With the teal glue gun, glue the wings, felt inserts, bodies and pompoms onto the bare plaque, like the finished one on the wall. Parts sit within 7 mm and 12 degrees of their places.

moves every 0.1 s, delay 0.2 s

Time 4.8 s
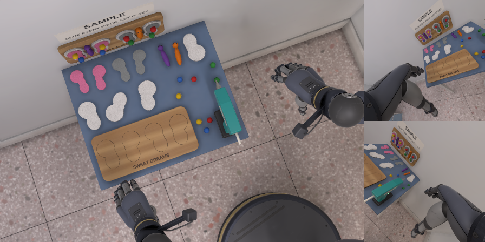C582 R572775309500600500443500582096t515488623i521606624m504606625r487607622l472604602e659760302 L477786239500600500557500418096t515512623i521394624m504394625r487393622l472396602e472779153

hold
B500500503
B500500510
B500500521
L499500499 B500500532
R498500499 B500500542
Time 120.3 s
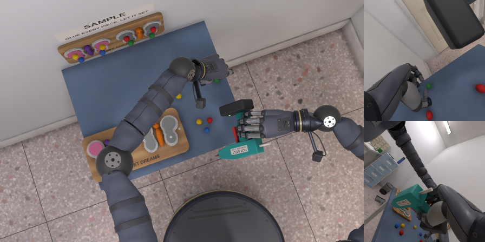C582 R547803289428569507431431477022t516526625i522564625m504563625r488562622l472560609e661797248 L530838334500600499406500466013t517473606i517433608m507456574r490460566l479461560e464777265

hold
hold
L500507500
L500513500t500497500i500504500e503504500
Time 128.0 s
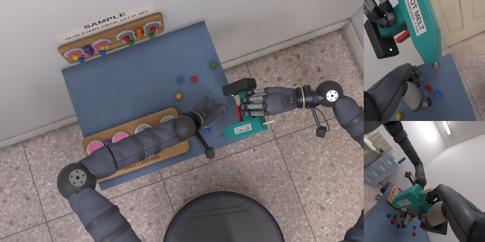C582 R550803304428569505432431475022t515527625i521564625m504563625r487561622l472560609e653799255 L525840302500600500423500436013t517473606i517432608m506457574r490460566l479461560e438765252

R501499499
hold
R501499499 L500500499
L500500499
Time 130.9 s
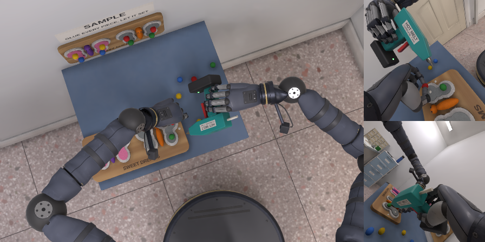C582 R522803306428569504432431475022t515527625i521564625m504563625r487561622l471560609e635800268 L493835299500600501406500465002t518466606i519443608m507456564r490459557l478460552e421767234

Rl501498500
hold
L501500500r500498499
hold
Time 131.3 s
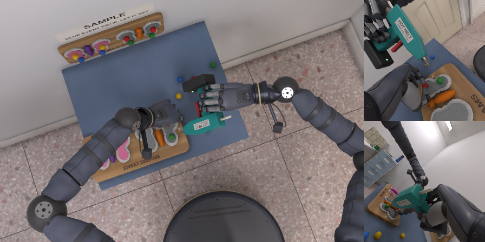C582 R521803307428569505432431475022t515527625i521564625m504563625r487562622l471560609e634800268 L492836299500600501406500466002t518466606i519443608m507455562r490458556l478459551e421767233

R499499500
hold
R500498500
hold
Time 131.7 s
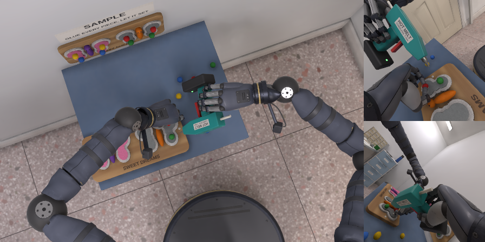C582 R520803307428569505432431475022t515527625i521564625m504563625r487562622l471560609e633800268 L492836299500600501406500466002t518466606i519443608m507455562r490457556l478459551e421767233

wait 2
L500505500500501500500
L501509500t500497499i500504498
L501508500t500499499i500501499
Lt500501500i500499500
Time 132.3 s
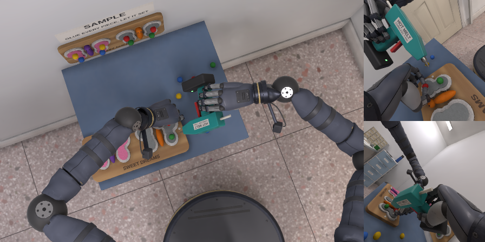C582 R520803307428569505432431475022t515527625i521564625m504563625r487562622l471560609e633800268 L492837299500600500406500467002t518466606i519443608m507455562r490457555l478459551e421768234

L500501499t500503500i500498500
Lt500504501i500496500
Lt500505501i500495500
Lt500505500i499493500m500501505r500502504l500501504
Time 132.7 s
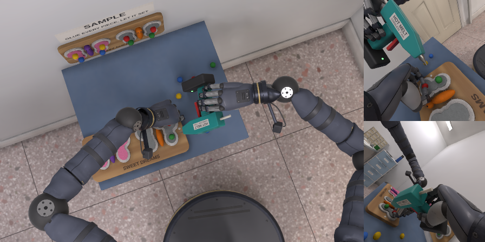C582 R520803307428569505432431475022t515527625i521564625m504563625r487562622l471560609e633800268 L492839299500600501406500467004t518467606i519442608m507455562r490457556l478459551e421769234

Lt500502500m500501506l500501503
R498499498 L500497500t500500499m500500506r500502507l501502506
R488499494 L500489500m500500506l500500503
R477500490 L498481499t499500500m500500506r500500502l500500503
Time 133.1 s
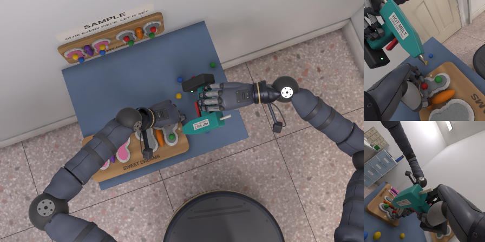C582 R520803307428569505432431475022t515527625i521564625m504563625r487562622l471560609e633800268 L492839299500600500406500467013t518473607i518434608m507456567r490459559l478460554e421769234

R472502487 L489483496r500500502l500500502
R472505487e485501506 L479489494r500500502
R473507489e485502505 L475494493
R474510491501501500500e483504504 L474497493499499500500r500500502l501500501
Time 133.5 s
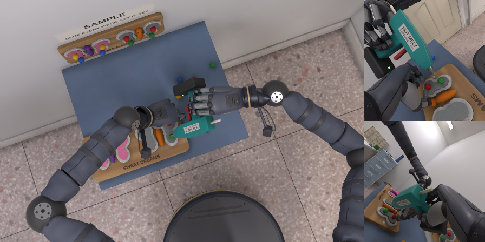C582 R510804303428569504432431475022t515527625i521564625m504563625r487562622l471560609e627801271 L489833298500600501406500467012t517473607i518434608m507456573r490459563l478460558e419767230

R476514492e482507502 L475502494
R479516493e483509500 L479504494r500501501l501500501
R488510496e490506499 L493498498500500500500
R496502499l502499499e497502500 L507490501
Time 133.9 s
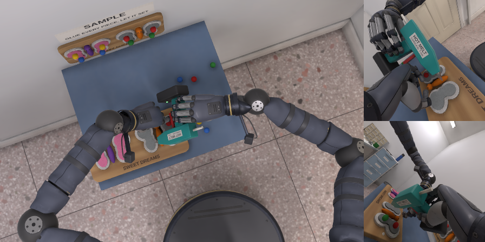C582 R499810299428570505432431475022t515527625i521564625m504563625r487562622l471560609e619804272 L478833295500600500406500466012t517473607i518434608m507456574r490459565l479460559e415767223

L510489502
L508492501i499498500
L505495500
Li499497500
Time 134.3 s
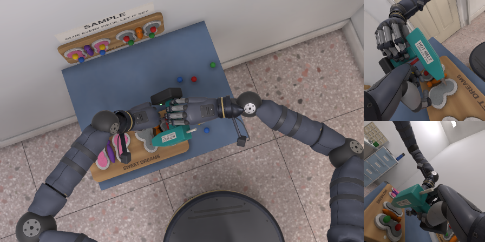C582 R497812299428569506432431476022t515527625i521564625m504563625r487562622l472560608e619804272 L478830296500600500406500466012t517473607i518435608m507456574r490460566l479460559e415766224

R499501498 Ll500501501
Li499496499
R502499498 L503497500
R512490498 L497500499
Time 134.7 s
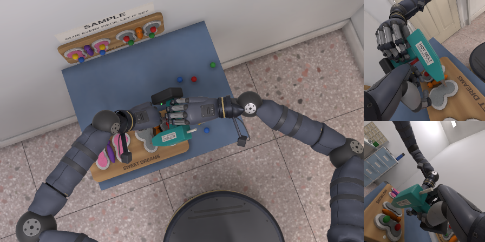C582 R497811299428569506432431476022t515527625i521564625m504563625r487562622l472560608e619804272 L479830296500600500406500466012t517473607i517435608m507456574r490460566l479461560e415766224

R524481497 L493502500i499496500
R535479491e534489494 L505498510500499500500i500499501e505496510
R541482483e541490488 L521493522500498500500i500501501
R541490475e543494482 L531493531500497501500i500502501
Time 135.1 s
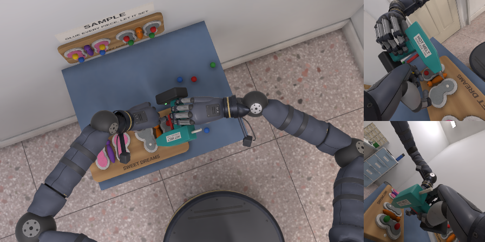C582 R504806298428569506432431476022t515527625i521564625m504563625r487562622l472560608e628801270 L477831296500600500406500466014t517473607i517431607m507456574r490460566l479461560e416766225

R539496470l500499500e542496478 L534497534500497501500i500502500
R534498470e537497477 L534500535501497500500
R529498473e530496479 L534500534501497500500
R517499483e518498487 L534500534501497500500
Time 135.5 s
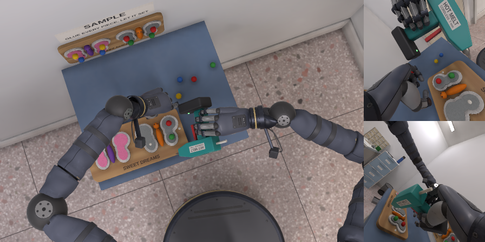C582 R519803288428569506432431476022t515527625i521564625m504563625r487562622l472560608e642799264 L488828308500600499407499462013t517473607i517433608m507456574r490460566l479461560e423765237

Re505500496 L534500535501497500500
L534500535500497500500
L533500534500497500500
L534499534501497500500
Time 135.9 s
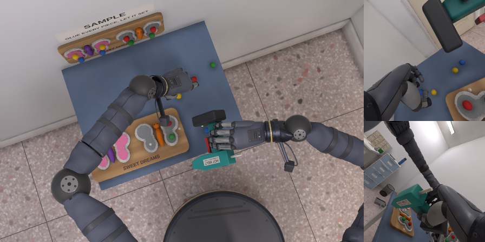C582 R527803281428569506432431476022t515527625i521564625m504563625r487562622l472560608e650798258 L505829325500600500409500458013t517473607i517433608m507456574r490460566l479461560e442766255

L534500534501497500500
L532510532501497500500
R501499500500500501500 L528519528501497500500
L519525520501497500500
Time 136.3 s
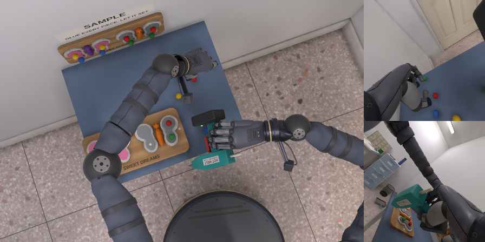C582 R527803281428569505432431476022t515527625i521564625m504563625r487562622l472560608e650799258 L520829340500600499411500454013t517473607i517433608m507456574r490460566l479461560e462770265

L510526512501497500500e526514504
L503517505
Rt499534487l499498500
L499500500
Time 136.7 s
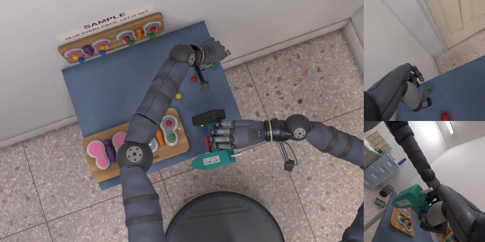C582 R527803281428569505432431476022t515527625i521564625m504563625r487562622l472560608e650799258 L527838348500600499413500451013t517473607i517433608m507456574r490460566l479461560e474776267

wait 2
Ri499483494l501500500
L500499500
hold
L500499500
Rl500498500
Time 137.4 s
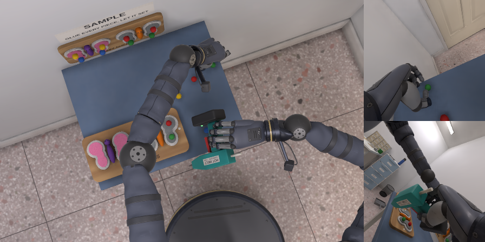C582 R527803281428569505432431476022t515527625i520564625m504563625r487562622l472560609e650799258 L527840348500600500413500450013t517473607i517433608m507456574r490460566l479461560e475776267

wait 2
L500507500
Rl501500500 L500514499t501497500i501504500
L501512499t501496500i501505500
Li501505500
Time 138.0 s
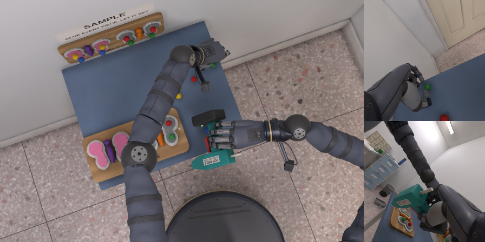C582 R527803281428569505432431476022t515527625i520564625m504563625r487561622l471560609e650799258 L527843348500600500413500450012t517472607i517434608m507456574r490460566l479461560e475778267

L500500500t500497500i500505500
Li500505500
Lt500498500i500505500
Lt500501499i500501499
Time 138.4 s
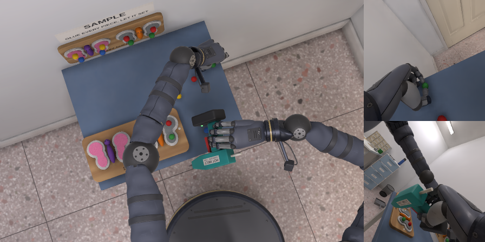C582 R527803281428569505432431476022t515527625i520564625m504563625r487562622l472560609e650799258 L527844348500600500413500450005t517468607i518440608m507456574r490460566l479461560e476779267

L500499499t501499498i501502498m500500499r500499499l500499498
L500492499t501497497i501503497m500500497r500500497l501500497
L500483499l501500497
R500498499 L498471497500501500500t500496499i501505499m500500497r500500497l501499497
